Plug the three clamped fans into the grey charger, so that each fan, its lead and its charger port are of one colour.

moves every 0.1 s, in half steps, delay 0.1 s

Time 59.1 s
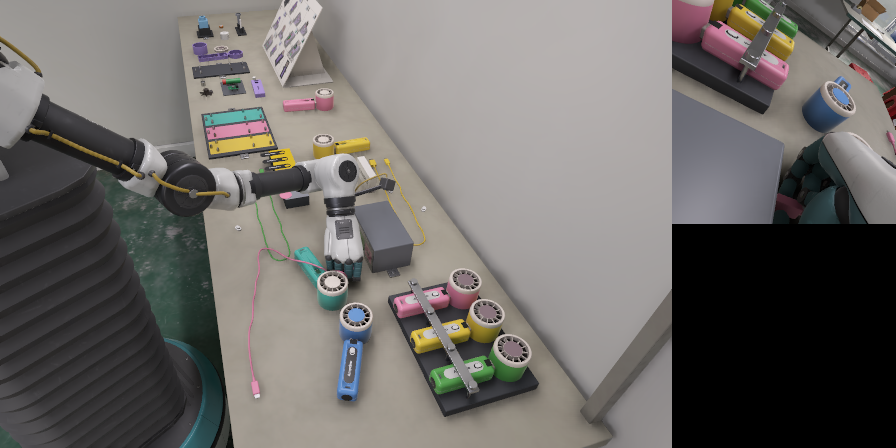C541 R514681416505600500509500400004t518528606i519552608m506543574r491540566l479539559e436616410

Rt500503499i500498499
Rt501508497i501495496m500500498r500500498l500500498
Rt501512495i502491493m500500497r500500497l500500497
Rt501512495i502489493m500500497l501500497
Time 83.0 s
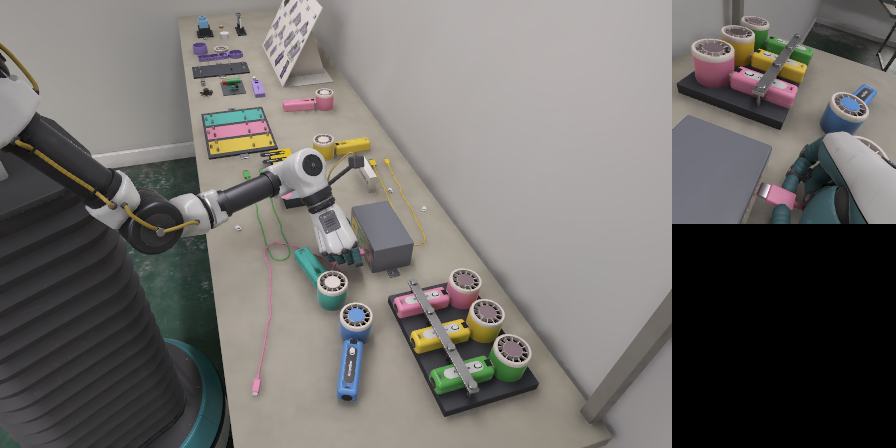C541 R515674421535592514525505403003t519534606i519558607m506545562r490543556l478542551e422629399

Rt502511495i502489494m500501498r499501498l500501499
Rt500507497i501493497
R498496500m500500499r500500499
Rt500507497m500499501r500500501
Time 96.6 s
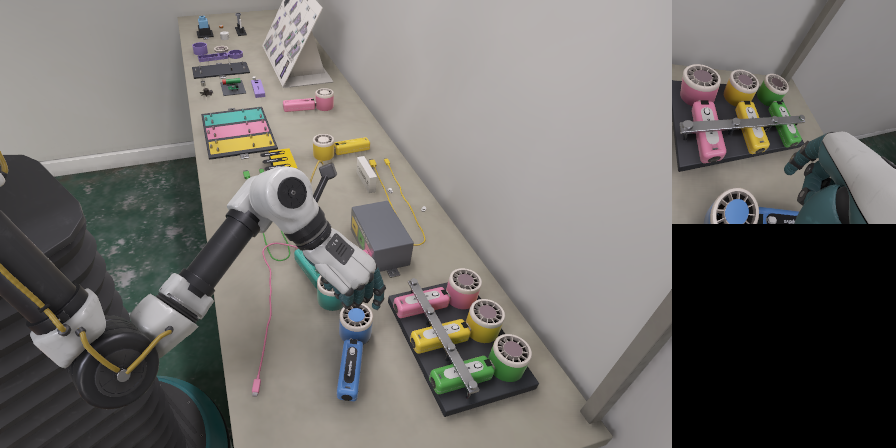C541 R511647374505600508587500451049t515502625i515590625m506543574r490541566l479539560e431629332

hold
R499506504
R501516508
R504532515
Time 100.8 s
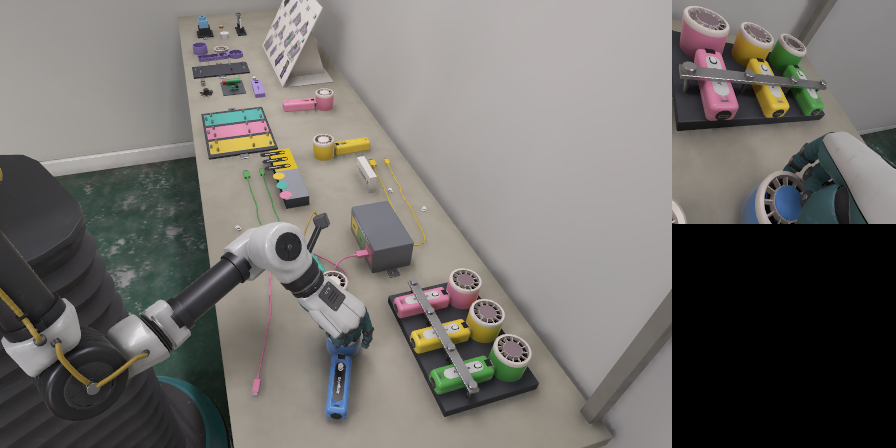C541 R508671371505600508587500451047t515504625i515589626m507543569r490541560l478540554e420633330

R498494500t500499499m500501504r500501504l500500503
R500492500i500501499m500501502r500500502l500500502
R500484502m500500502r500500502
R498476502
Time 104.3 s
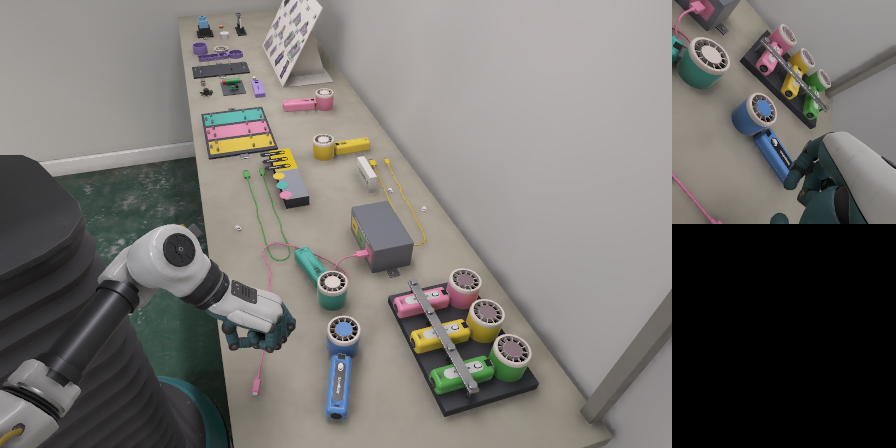C541 R473658351506597476597499523012t517528606i518565608m507544574r490540566l479539560e403614289

R484526498494486499500t500501500i500501500
R492512501496494499500
R498502502m500499500
hold
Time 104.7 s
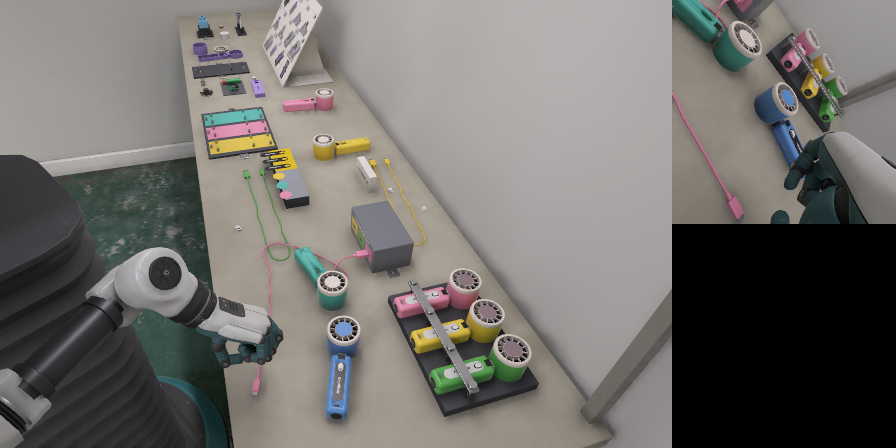C541 R471661350509596474595500530011t517529606i518565608m507544574r490540566l479539560e398615289

hold
hold
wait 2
R501498506
hold
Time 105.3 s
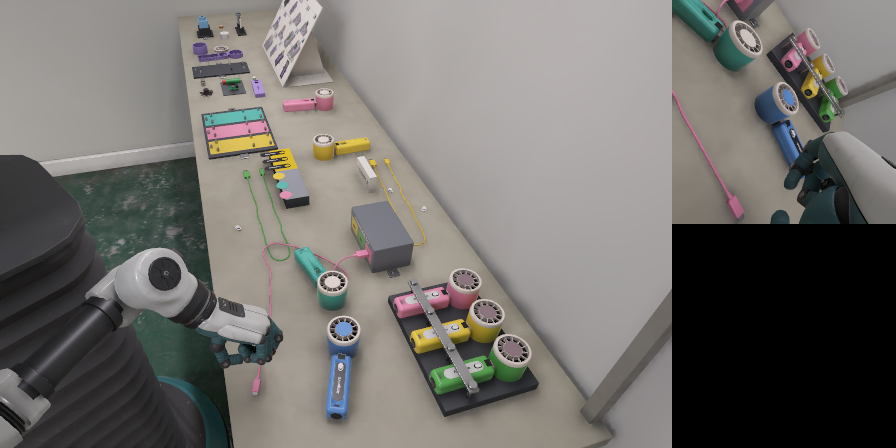C541 R471661350509596474595500530010t517529606i518565608m507543574r490540566l479539560e398615289

hold
hold
R499506504500504500500
R499514504500510500500
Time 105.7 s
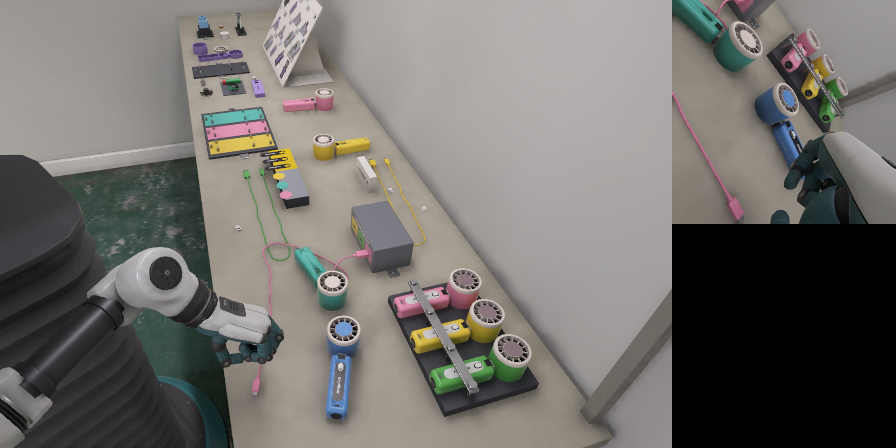C541 R471662350508596474596500529010t517529606i518566608m507543574r490540566l479539560e397616291

R501528504500520500500
R502538502500526500500
R502548502500530500500
R502550502498532500500
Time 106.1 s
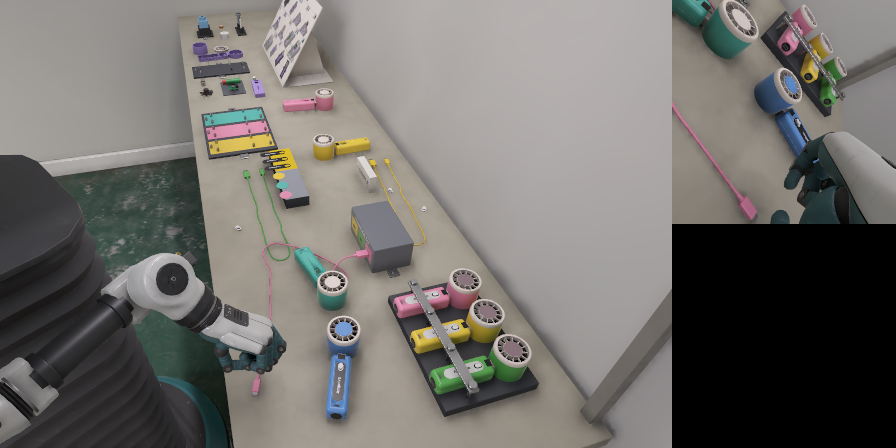C541 R471671350503596473600500509010t517529606i518566608m507543574r490540566l479539560e390625302

R501546504498528500500
R499540504500520500500
R500534502500510500500
R500528502
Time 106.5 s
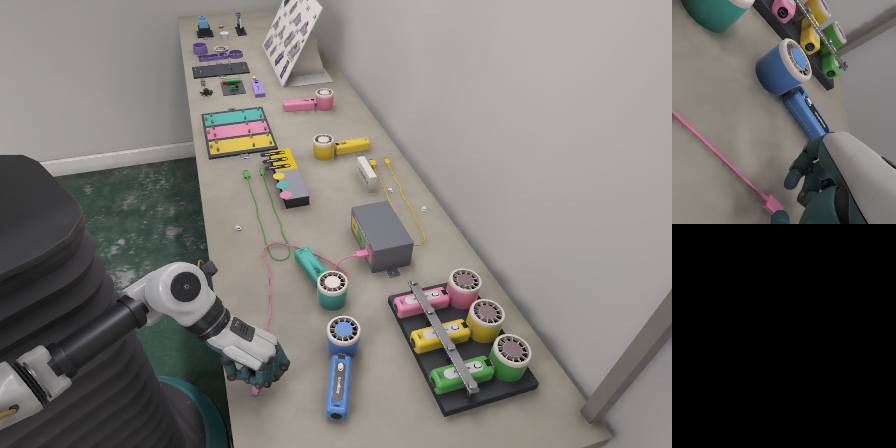C541 R471679351499596472600500497010t517529606i518566608m507543574r490540566l479539560e387629310

R500518502
R500510502
hold
hold
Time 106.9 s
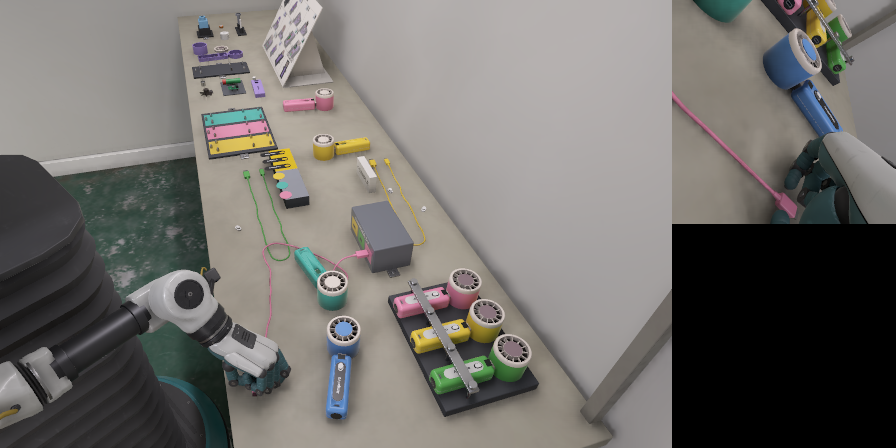C541 R471682351500596472600500497010t517529606i518565607m507543574r490540566l479539560e387630311

Rt500505500i500496501
hold
Ri500496501
Ri500495500
Rt500501500i500495500
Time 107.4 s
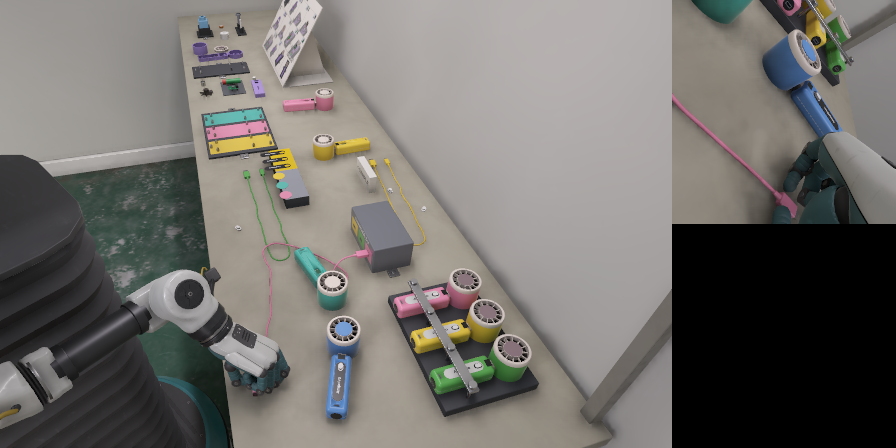C541 R471682351500596473600499497004t517533606i518562608m507543574r490540566l479539560e387630311

Rt500501500i500495500
Rt500502500i500500501
Rt500500499i500498499
Rt501503497i501496497m500500497r500500497l500500498
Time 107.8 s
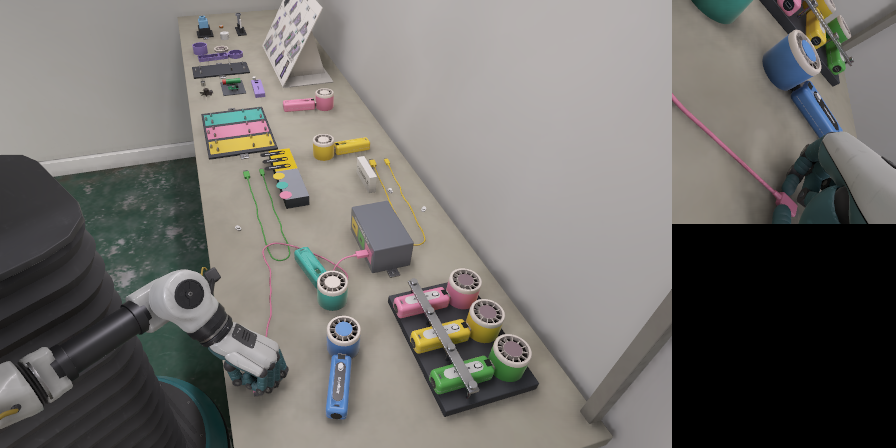C541 R471682351500596473600499497002t517534607i518559608m507543574r490540566l479539560e387630311

Rt501506496i501493496l500500497
Rt501506497i501494497m500500497l501500497
Rt501506498i501493498m500500497r500500497l501500497
Rm500500497
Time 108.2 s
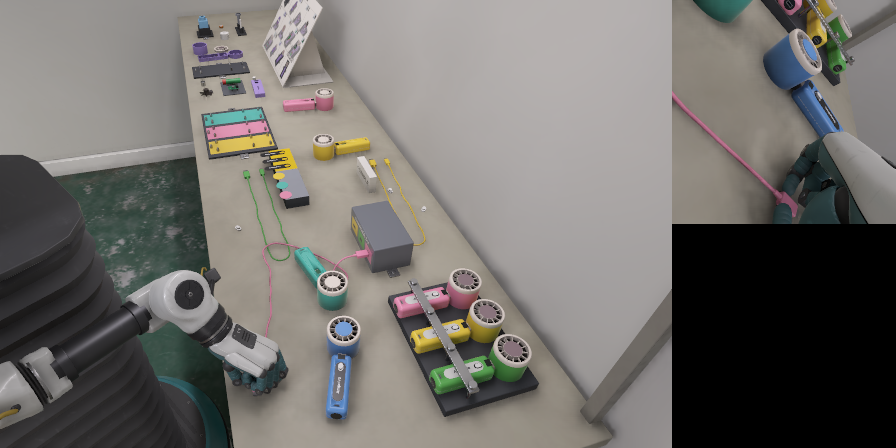C541 R471682351499596473600500497001t518535605i518558607m507543571r490540563l479539557e387630311

Rm500500497r500500497l500500498
Rt500507497i501493497m500500497r500500497l500500498
hold
R498498502t501509496i502492496m500500497r500501497l500501498
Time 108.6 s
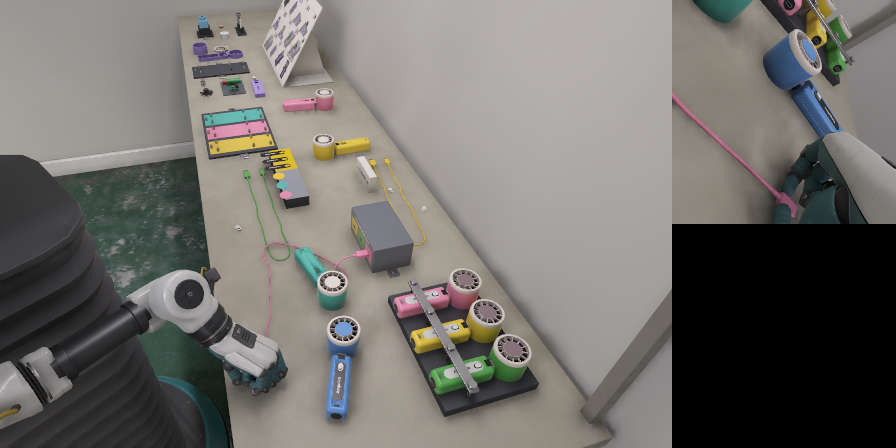C541 R471682351499596473600500497001t518534606i518558607m507543567r491540560l479539554e387630311

R498494502i502491496m500500497
R500484502
R501474504t500506497i500494497m500501498r499501498l500501499
R505462509500490500500t501504498i500496498
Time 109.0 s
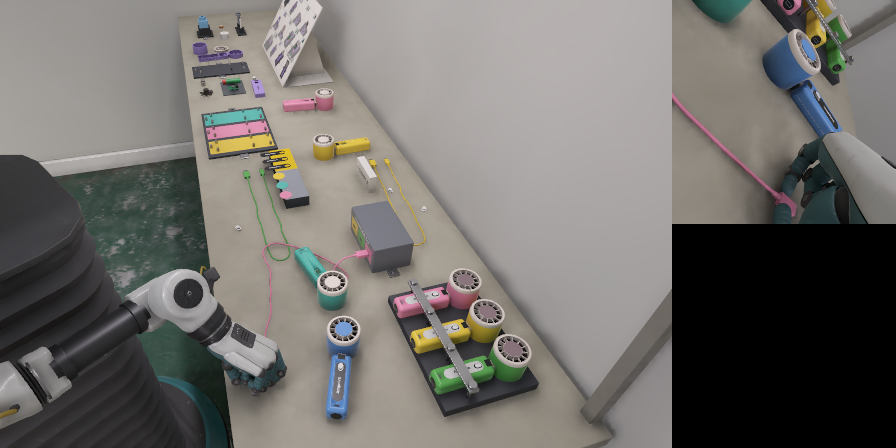C541 R471680351499596473600500497001t518535606i519557608m507543564r491541557l479540552e387629311

R508454515500478500500m500502499r499501499l500501499
R511450522500468500500m500501500r500501500
R515448524500464500500t500504498l500501500
R516450527500462498500
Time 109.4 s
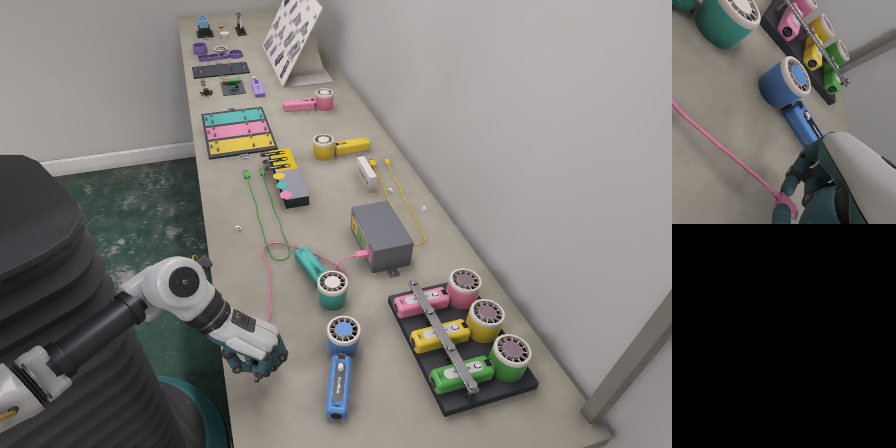C541 R473671354504596473599500513002t518534606i519557608m507545563r490542556l478541551e391627305

R516452529500462498500
R516458531500462500500
R517464535500462500500
R521472537500462500500
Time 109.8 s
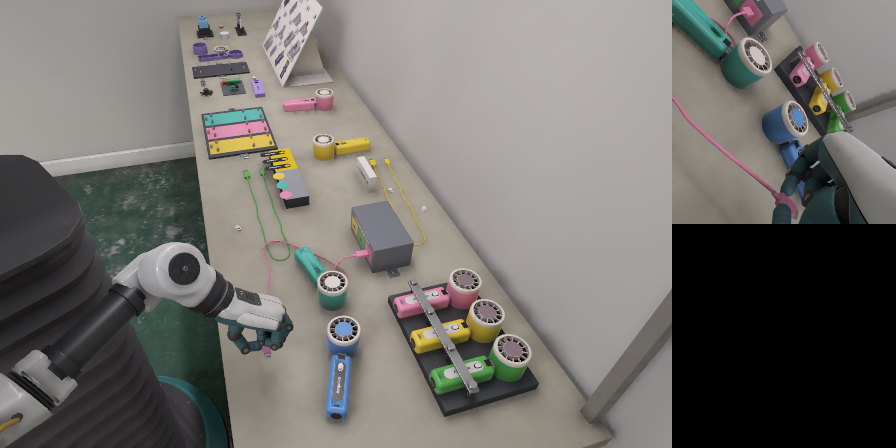C541 R477662359512596475592499540002t518534606i519557608m507545563r490542557l478542551e400622298

R524478542502462500500
R526486542502462500500
R527492547502462500500
R529496547500462500500
